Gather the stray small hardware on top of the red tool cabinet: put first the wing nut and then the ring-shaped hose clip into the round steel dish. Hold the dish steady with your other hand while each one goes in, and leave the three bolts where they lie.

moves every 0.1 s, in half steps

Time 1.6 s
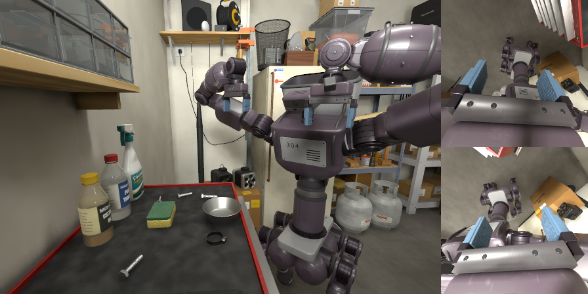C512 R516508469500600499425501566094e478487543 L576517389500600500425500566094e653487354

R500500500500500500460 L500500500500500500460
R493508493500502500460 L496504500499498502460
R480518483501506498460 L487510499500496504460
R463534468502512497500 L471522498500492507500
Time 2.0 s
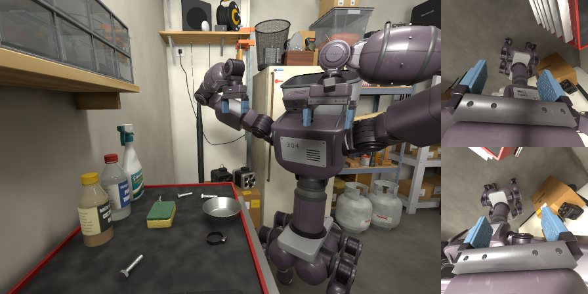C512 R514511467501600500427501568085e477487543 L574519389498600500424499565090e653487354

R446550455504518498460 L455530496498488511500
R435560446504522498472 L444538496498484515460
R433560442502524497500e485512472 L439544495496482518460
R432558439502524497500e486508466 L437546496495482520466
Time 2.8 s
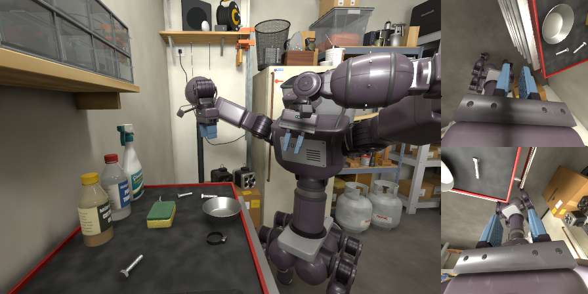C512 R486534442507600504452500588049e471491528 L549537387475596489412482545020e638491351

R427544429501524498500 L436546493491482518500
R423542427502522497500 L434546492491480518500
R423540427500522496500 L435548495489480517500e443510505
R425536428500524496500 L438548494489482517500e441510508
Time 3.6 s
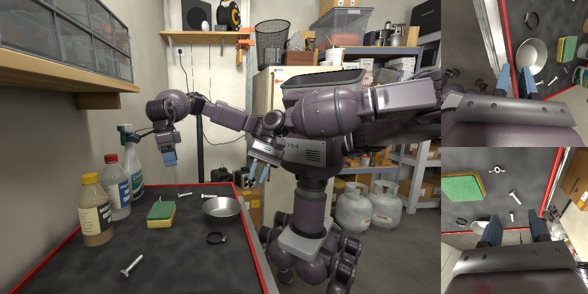C512 R455552413515599503484500599049e467499498 L524557384460585466409467524020e614498353

R450566441499524497500 L461550487488484511500
R470570458499520497500 L471544489489488510500
R489560479499514497500 L482534491493490507500
R503536495498508499500 L492516497
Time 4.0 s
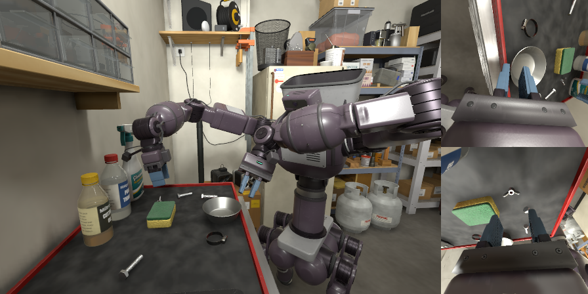C512 R449566406517598501496500600049e467507488 L518566382458580458409462518020e606503354

L499504502
hold
L499504497500500500500
hold
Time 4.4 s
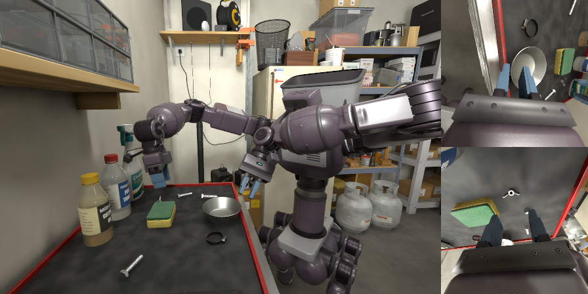C512 R450567406517599500497500600049e467508488 L518566382458580458409462518020e605504354

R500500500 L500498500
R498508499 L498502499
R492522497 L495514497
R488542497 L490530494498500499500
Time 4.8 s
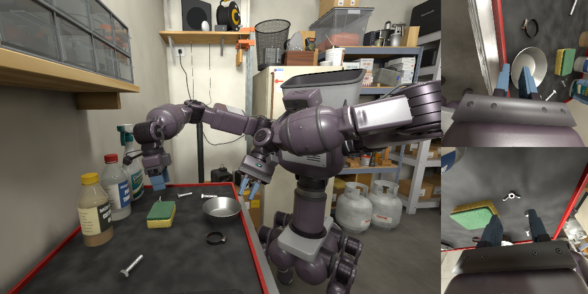C512 R449569406517599500497500600049e467509488 L517568381458580458409462518020e605505354

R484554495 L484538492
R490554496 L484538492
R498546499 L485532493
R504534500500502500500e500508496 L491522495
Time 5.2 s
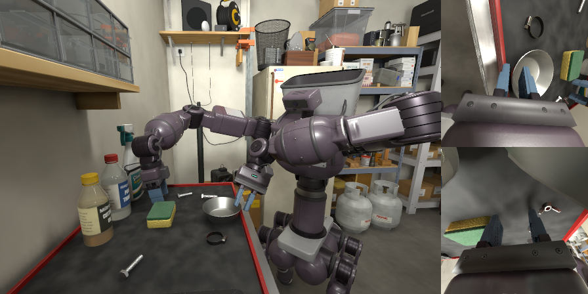C512 R447580405517599500497500600049e466515486 L514575380458580457409462518020e601510354

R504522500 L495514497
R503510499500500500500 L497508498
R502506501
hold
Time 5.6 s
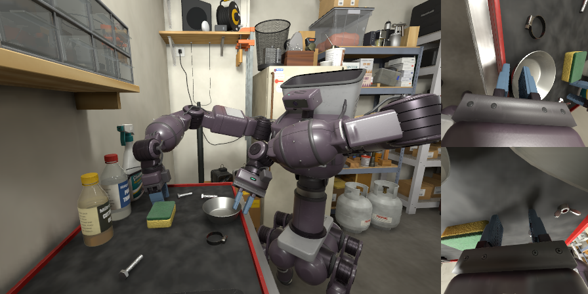C512 R448582405517598501497500600049e466515485 L513577379458580457409462518020e601511354

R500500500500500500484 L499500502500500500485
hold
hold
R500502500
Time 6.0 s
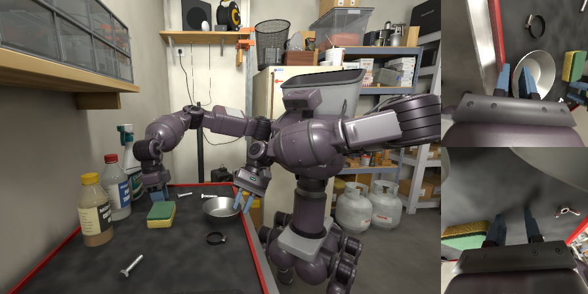C512 R448582405517598501497500600033e466515485 L513577379458580457409462518015e600511354

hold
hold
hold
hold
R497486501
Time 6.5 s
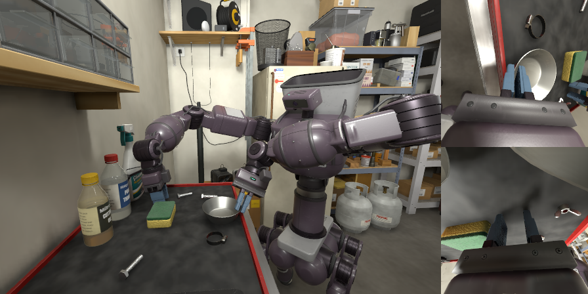C512 R448582405517598501497500600033e466515485 L513577379458580457409462518006e600511354

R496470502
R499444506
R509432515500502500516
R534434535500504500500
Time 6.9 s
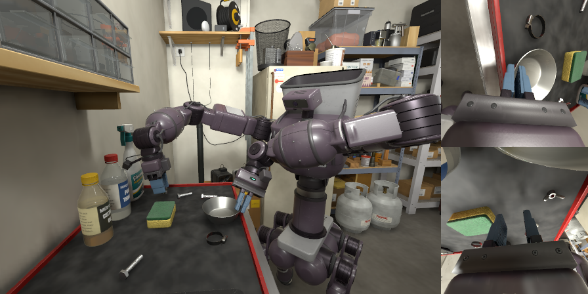C512 R449571408517599500498500600033e466511488 L513577379458580457409462518006e600511354

R561448557500504500500
R579462570500504500500e497458585
R576474571501504498500e501464583
R537484565501504498500
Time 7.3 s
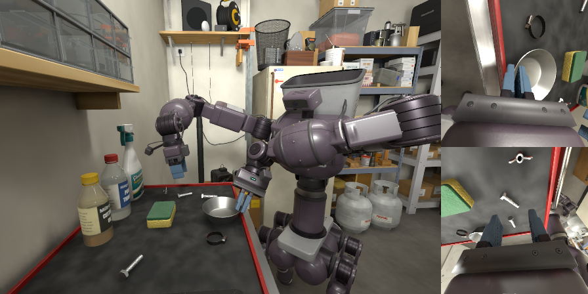C512 R464563421517599500501500600049e465502504 L513577379458580457409462518006e600511354

R488492554501504498500 L500500500
R437504529501504498500
R412516505500504500500
R431530493
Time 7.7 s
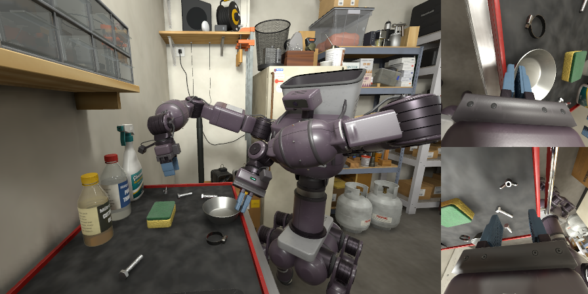C512 R451564426517598499504500600049e465504510 L513577379458580457409462518006e600511354

R464536494500502500500
R487524499
hold
hold
hold
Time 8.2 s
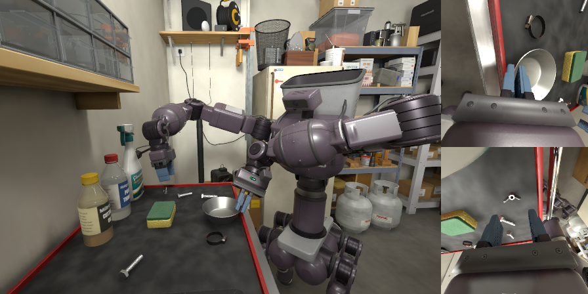C512 R448568426517598499505500600049e464506508 L513576379458580457409462518006e600511354

R497512498
R494526499e499504490
R491542499
R492548497
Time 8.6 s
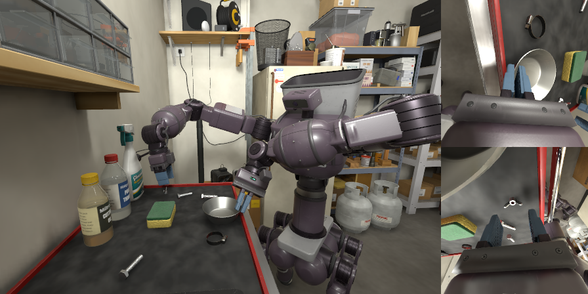C512 R447573426517598499505500600049e464507507 L513576379458580457409462518006e600511354

R496548500
R501538498
R504526500
R504516500
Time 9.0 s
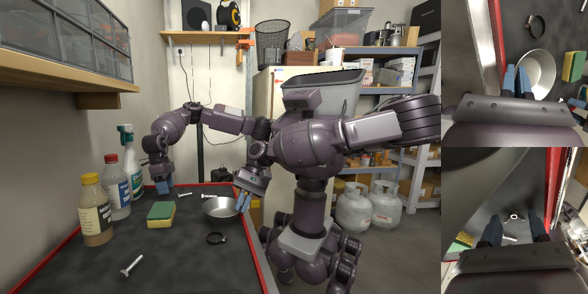C512 R447581425517598499505500600049e463511506 L513576379458580457409462518006e600511354

hold
hold
R501500498500500500484
hold
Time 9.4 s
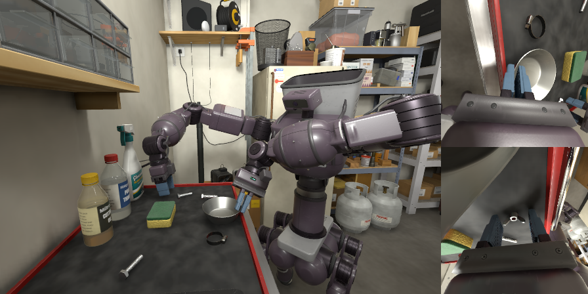C512 R447582426517598499505500600049e463511506 L513576379458580457409462518006e600511354

hold
hold
hold
hold
R497488501
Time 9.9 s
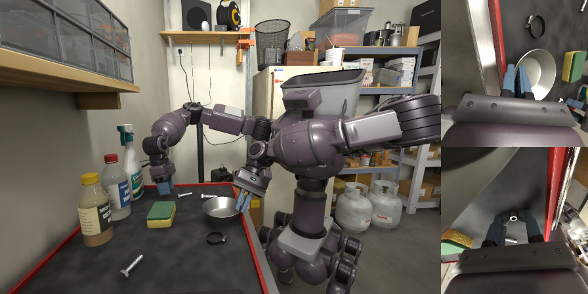C512 R447582425517598499505500600037e463511506 L513576379458580457409462518006e600511354

R498472499
R504446493501504498500
R518434483500510496500e508472495
R542444463500516496500e511470483
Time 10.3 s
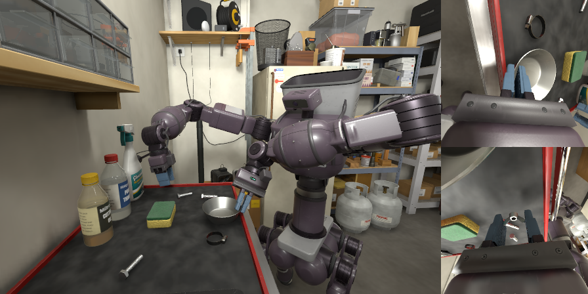C512 R449571423519598498510500600037e464508506 L513576379458580457409462518006e600511354

R566470447500518496500e508484465
R579490436499518494500e509488456
R580498435499518494500
R582500433499520494500
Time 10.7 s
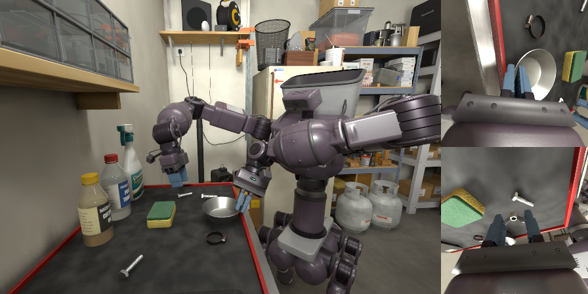C512 R466569410522597495523500597037e466505498 L513577379458580457409462518006e600511354

R582498433497520493500
R583498434497518493500
R582500436497518493500e518494445
R580500435497518493500e521492443
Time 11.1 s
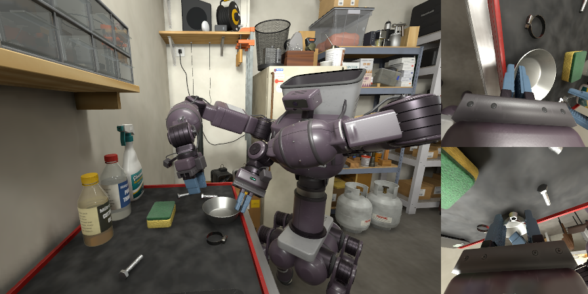C512 R483569396526596490536500593037e468504486 L513576379458580457409462518006e600511354

R575500440497518493500e521494447
R559500454498514496500
R541500469499510497500
R519500484
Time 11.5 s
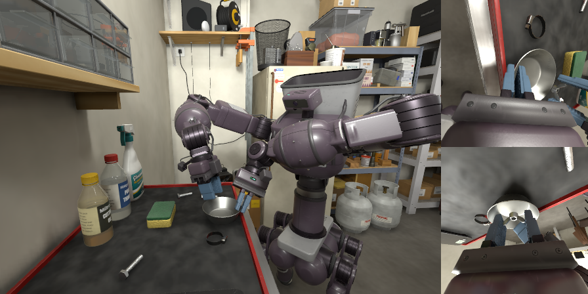C512 R494569387527595487544500590037e472503477 L513576379458580457409462518006e600511354

R506500494
hold
hold
R500506496
R502516489
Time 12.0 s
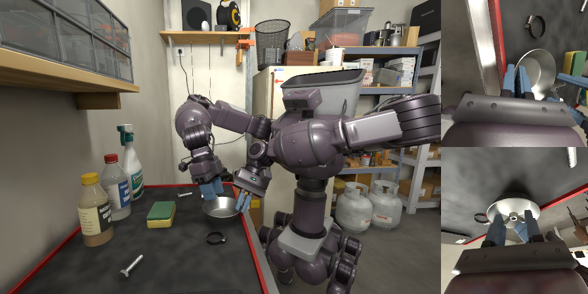C512 R494569386528595487544500590037e472504476 L513576379458580457409462518006e600511354

R506530487
R511540490
R513540494
R513534494
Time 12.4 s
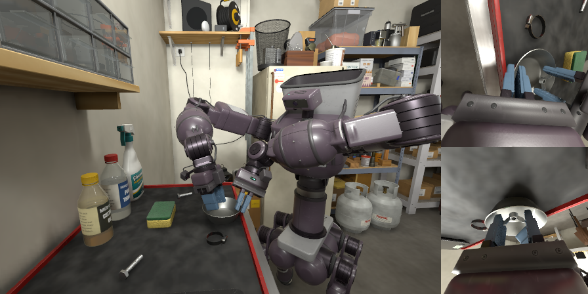C512 R496576384528595487544499590037e473507473 L513576379458580457409462518006e600511354

R508524495
R504516498500500500510
R503508499500500500507
hold
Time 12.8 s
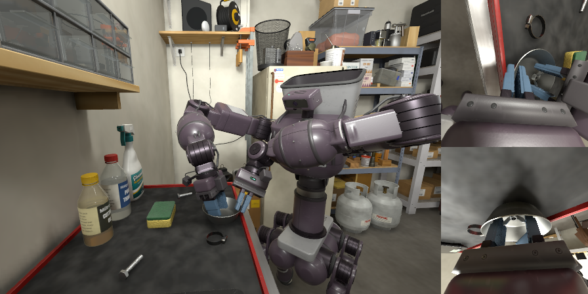C512 R498580384528595487544500590037e473509472 L513576379458580457409462518006e600511354

R500500500
hold
hold
hold
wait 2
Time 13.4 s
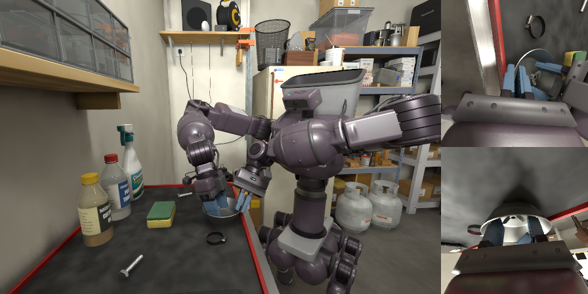C512 R498580384528595487544500590044e473509472 L513576379458580457409462518006e600511354

R496488502
R491472504
R484448499498498499500e503474511
R480434487498496496509
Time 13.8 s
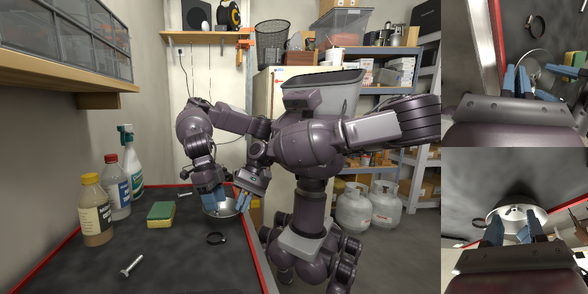C512 R495573384528595486543500590044e473507473 L513576379458580457409462518006e600511354

R484438450497494493500
R492458415496492491500
R499480391496490491500
R504494394495490492500
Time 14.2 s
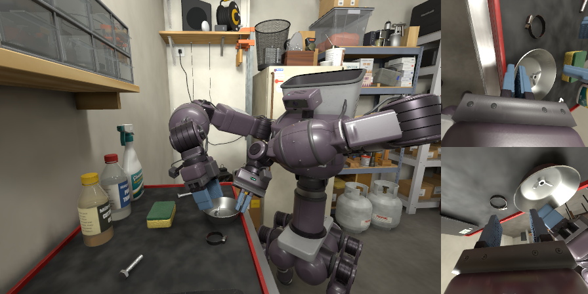C512 R494565366535593486538499593053e479509462 L513577379458580457409462518006e600511354

R508510423497492493500
R508522456498494496500
R506520483
R503508495
